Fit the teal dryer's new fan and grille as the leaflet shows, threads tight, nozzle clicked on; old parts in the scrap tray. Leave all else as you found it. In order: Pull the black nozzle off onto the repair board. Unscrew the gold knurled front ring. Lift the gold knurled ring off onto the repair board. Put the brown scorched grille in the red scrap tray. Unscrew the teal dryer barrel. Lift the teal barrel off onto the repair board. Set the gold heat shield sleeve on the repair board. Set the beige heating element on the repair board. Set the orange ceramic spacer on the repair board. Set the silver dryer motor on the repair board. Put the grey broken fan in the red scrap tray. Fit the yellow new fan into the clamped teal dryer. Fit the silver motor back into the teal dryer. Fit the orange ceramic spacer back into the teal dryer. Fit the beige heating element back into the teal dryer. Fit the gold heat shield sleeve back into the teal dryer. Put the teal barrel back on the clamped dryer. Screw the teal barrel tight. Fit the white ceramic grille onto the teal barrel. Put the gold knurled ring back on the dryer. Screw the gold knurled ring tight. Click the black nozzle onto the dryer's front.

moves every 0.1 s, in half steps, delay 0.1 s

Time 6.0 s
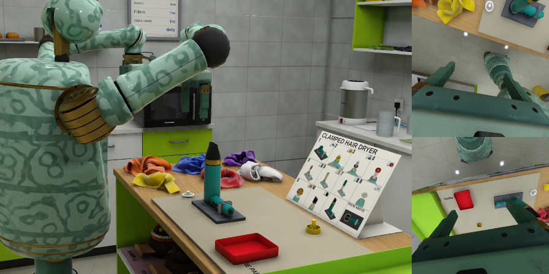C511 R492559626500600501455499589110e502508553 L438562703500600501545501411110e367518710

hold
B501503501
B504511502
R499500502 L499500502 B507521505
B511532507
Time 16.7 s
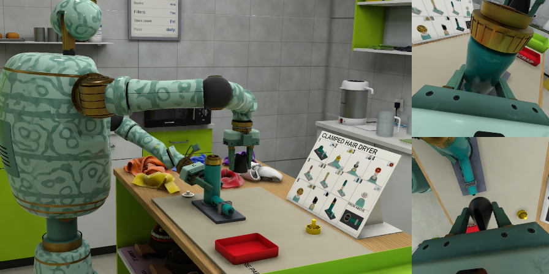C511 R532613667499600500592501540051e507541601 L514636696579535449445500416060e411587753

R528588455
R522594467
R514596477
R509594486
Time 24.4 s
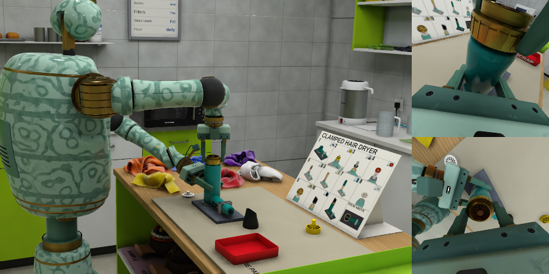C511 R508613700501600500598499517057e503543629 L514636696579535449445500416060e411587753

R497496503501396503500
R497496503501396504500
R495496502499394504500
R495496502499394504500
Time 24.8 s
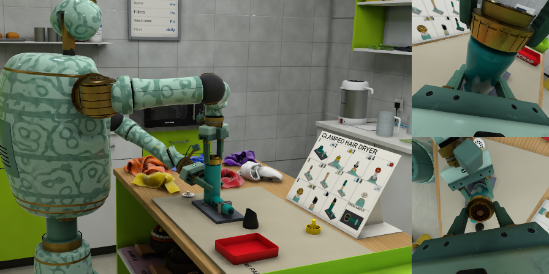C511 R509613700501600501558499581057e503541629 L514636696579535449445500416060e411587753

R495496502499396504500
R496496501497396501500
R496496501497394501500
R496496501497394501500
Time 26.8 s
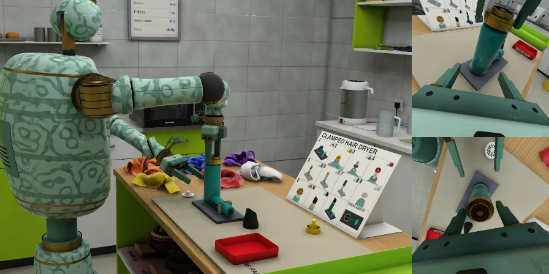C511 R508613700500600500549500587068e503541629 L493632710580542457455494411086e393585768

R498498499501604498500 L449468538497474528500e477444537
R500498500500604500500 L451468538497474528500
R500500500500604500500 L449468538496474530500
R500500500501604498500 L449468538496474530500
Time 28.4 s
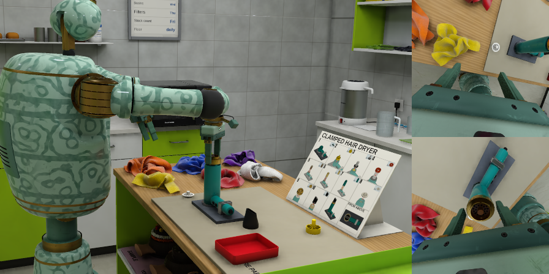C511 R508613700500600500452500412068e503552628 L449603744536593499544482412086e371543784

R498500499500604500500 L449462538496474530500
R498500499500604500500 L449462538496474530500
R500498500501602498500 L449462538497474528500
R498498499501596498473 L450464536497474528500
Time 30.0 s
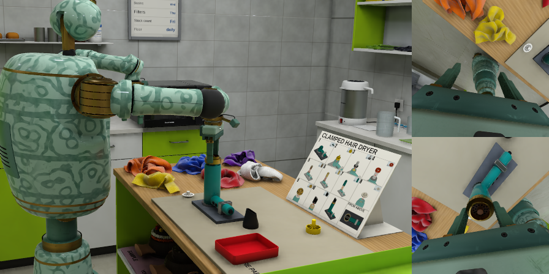C511 R508612700501600501481501402056e503551627 L430590758500600501574500433086e362531783

R500500500497388501500
R500500500497390501500
R499500502498388499500
R501500503498388499500
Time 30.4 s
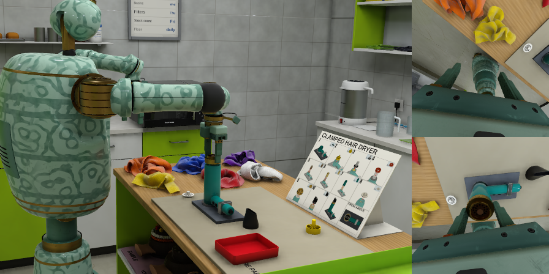C511 R508612700500600501560501420056e503547627 L430590758500600501574500433086e362531783

R501500503498390499500
R499500504500388500500
R499500504500388500500
R499500504500390500500
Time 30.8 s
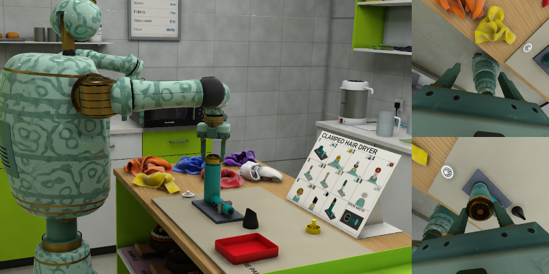C511 R508612700500600500600500491056e503543628 L430590758500600501574500433086e362531783

R499500504502390501500
R497500503502388501500
R497500503499388502500
R497500503499388502500
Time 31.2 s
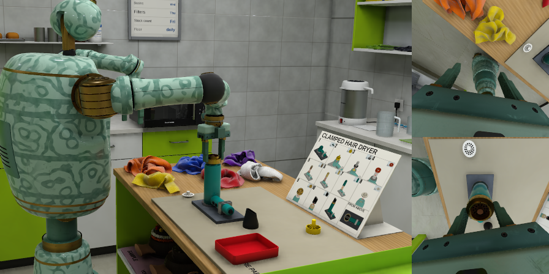C511 R508612700500600500574499568056e503540628 L430590758500600501574500433086e362531783

R495500502499390502500
R495500502499388502500
R495498502499388502500 L498498499
R496498501499388502500
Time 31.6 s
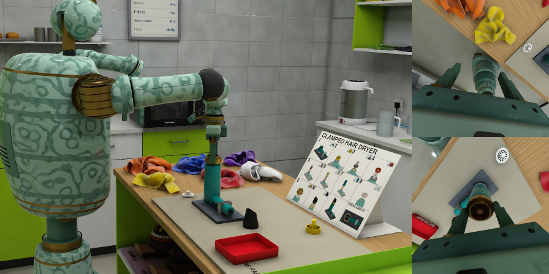C511 R509612700500600501500499600056e502538629 L430590758500600501574500433086e362531783

R496498501497388501500
R494498500497398501500
R496498499497436501500
R496500499497476501500
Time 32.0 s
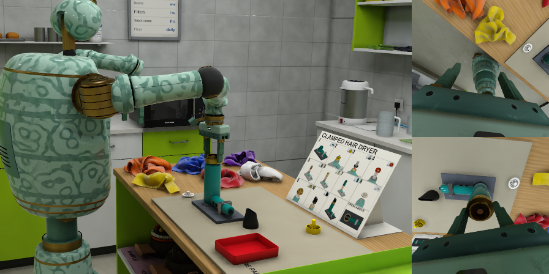C511 R508612700500600501430499572056e502536630 L430590758500600501574500433086e362531783

hold
hold
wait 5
R496500499500504500512
R496500499500514500500
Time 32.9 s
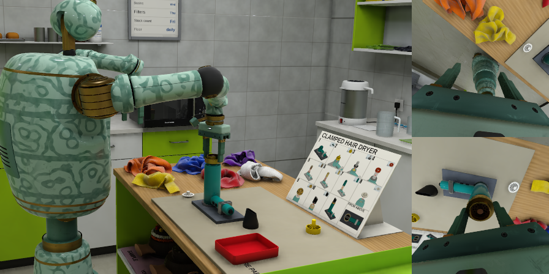C511 R508612700500600500427500568056e502536630 L430590758500600501574500433086e362531783

R496500499498550499500
R498498499498588499500e501510496
R500498500501604498500
R500498500501604498500
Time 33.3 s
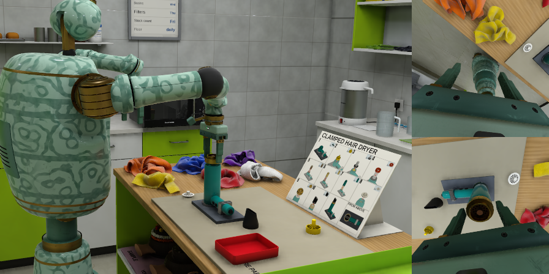C511 R508612700499600500456500590068e502537630 L430590758500600501574500433086e362531783

R498500499500606500500
R500500500500606500500
R500500500501606498500
R500498500501608498500
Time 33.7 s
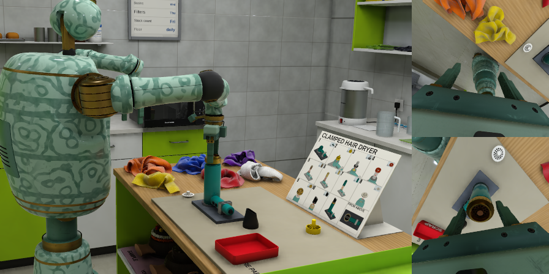C511 R508612700499600500533500595068e502539630 L430590758500600501574500433086e362531783

R499498497501606498500
R499500497501606498500
R500500500501608498500
R500498500500608500500
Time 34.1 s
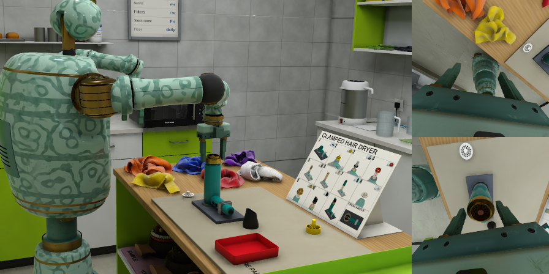C511 R508612700500600500591500542068e503541629 L430590758500600501574500433086e362531783

R500498500500606500500e501518496
R498500499501604498500
R498500499501606498500
R498500499501606498500
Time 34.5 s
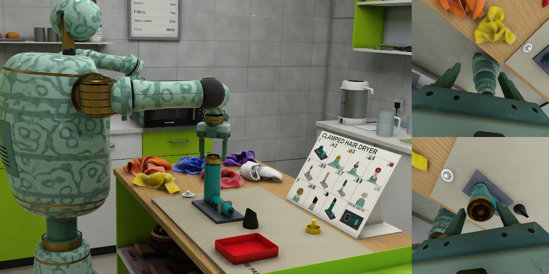C511 R508612700500600500593500464068e503544628 L430590758500600501574500433086e362531783

R500500500501606498500
R500498500500606500500
R499498497500608500500
R499500497501606498500
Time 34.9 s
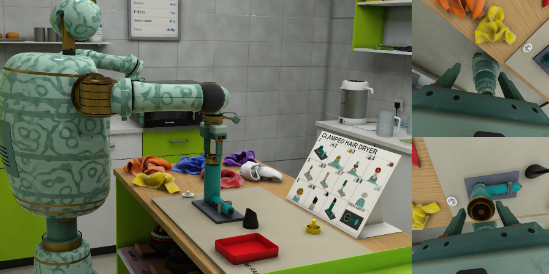C511 R508612700500600500539500408068e503548628 L430590758500600501574500433086e362531783

R498500499501606498500
R500500500500606500500
R500500500500606500500
R500498500500606500500
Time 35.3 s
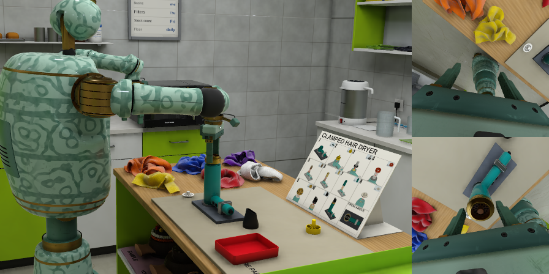C511 R508612700500600500462500408068e503551627 L430590758500600501574500433086e362531783

R498498499501606498500
R498500499499606497500
R498500499500606500500e496530499
R500500500500596500473
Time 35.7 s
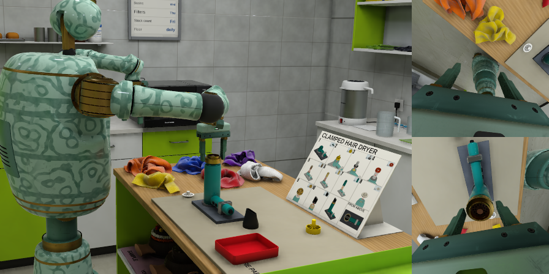C511 R508612700500600500407500464068e503555627 L430590758500600501574500433086e362531783

R501500498500558500500
R496498499500514500500
R496498499500480500500
R498498499500456500500
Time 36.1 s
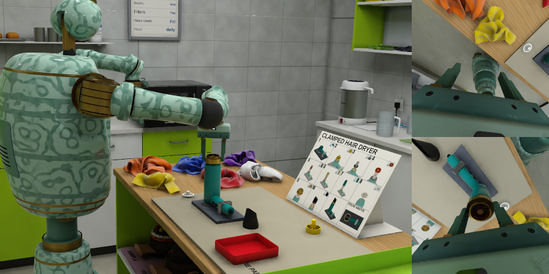C511 R508612700500600500400500507056e502559627 L430590758500600500574500433086e362531783

R498498499500428500500
R498498499500402500500
R498498499499392502500
R498498499499390502500
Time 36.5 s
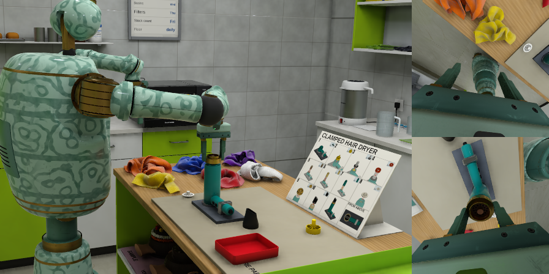C511 R508612700500600500409500458056e503556627 L430590758500600501574500433086e362531783

R498498499499388502500
R500498500499388502500
R500498500499390502500
R500498500500392500500
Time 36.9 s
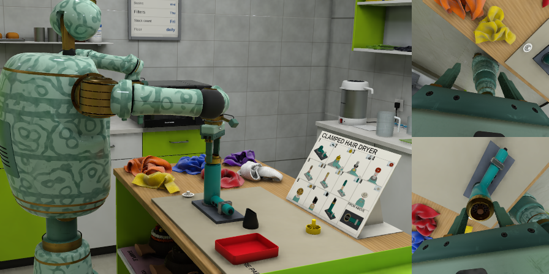C511 R508612700500600500471500404056e503551627 L430590758500600501574500433086e362531783

R500498500498390499500
R500498500498388499500
R501498503499388502500
R501498503499390502500
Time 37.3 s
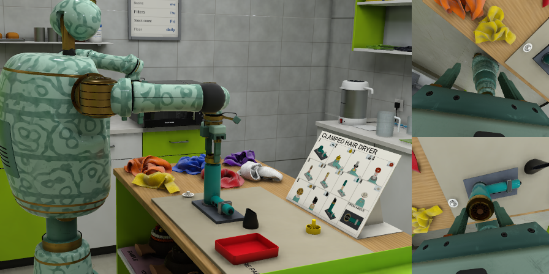C511 R508612700500600500551500414056e503547627 L430590758500600501574500433086e362531783

R499498502500388500500
R499498502500390500500
R499498504500390500500
R499498504502388501500
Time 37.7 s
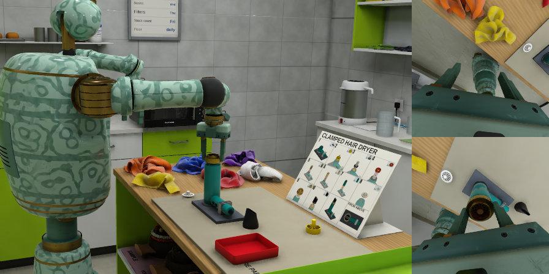C511 R508612700500600500598500479055e503543628 L430590758500600501574500433086e362531783

R497496503502388501500
R497496503499388502500
R497496503499388502500
R497496503501390503500
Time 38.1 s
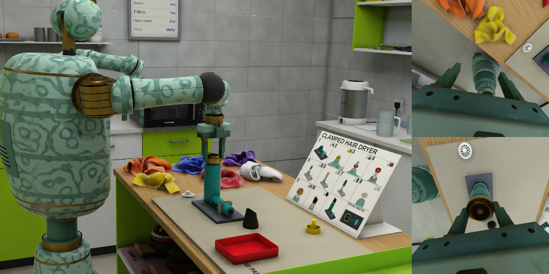C511 R508612700501600500581499559055e503540629 L430590758500600501574500433086e362531783

R495496502499388502500
R495496502499390504500
R496496501499390504500
R496496501497390501500
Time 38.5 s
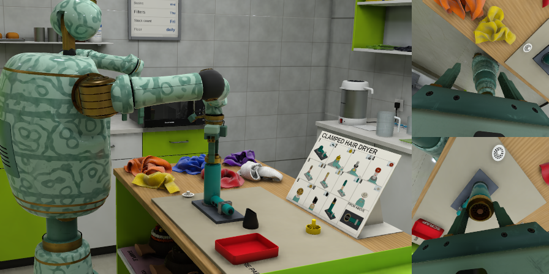C511 R509612700500600501511499599055e502538629 L430590758500600501574500433086e362531783

R496496501497388501500
R496496501497396501500
R496496499497436501500
R496496499497478501500
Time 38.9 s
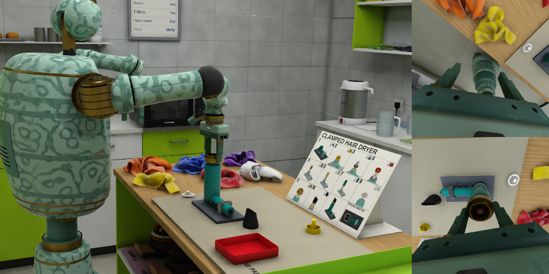C511 R508612700500600501435499576055e502536630 L430590758500600501574500433086e362531783

hold
hold
R498498499500500500500
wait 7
R498498499500500500514
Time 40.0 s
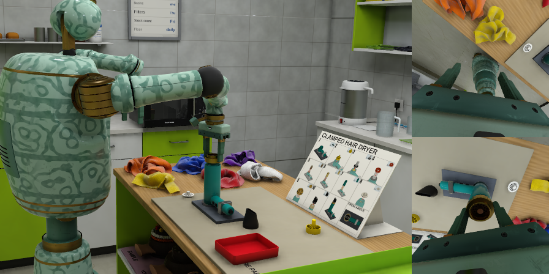C511 R508612700499600501428499569055e502536630 L430590758500600501574500433086e362531783

R498498499498504499500
R496498499498514499500
R498498499498550499500
R498498499500586500500
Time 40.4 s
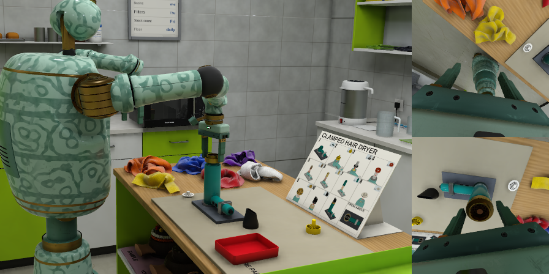C511 R508611700500600500435500576069e502536630 L430590758500600501574500433086e362531783

R500498500500602500500
R501500498500604500500
R499500497501606498500
R498498499501606498500
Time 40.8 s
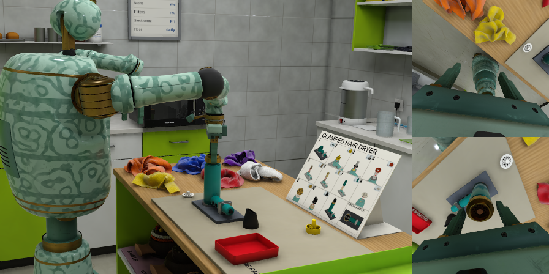C511 R508611700499600500504500600069e502537630 L430590758500600501574500433086e362531783

R500498500500606500500
R500500500500606500500
R500500500501606498500
R498498499501604498500
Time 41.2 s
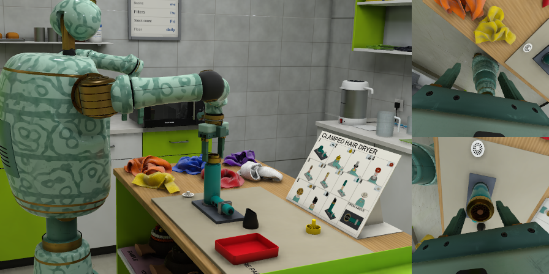C511 R508611700500600500575500566069e502539629 L430590758500600501574500433086e362531783

R499498497501606498500
R499500497500606500500
R500500500500606500500
R500500500500606500500
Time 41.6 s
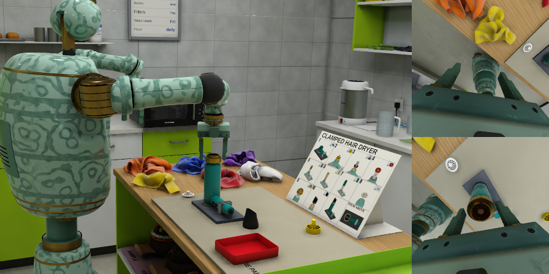C511 R508611700500600500600500493069e503541628 L430590758500600501574500433086e362531783

R500498500501606498500
R498500499499606497500
R498500499499606497500
R500498500500606500500
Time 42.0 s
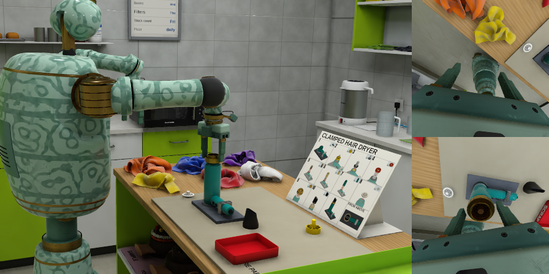C511 R508611700501600500565499424069e503543628 L430590758500600501574500433086e362531783

R500498500500604500500
R499500497501604498500e501522496
R498500499501606498500
R498500499501606498500
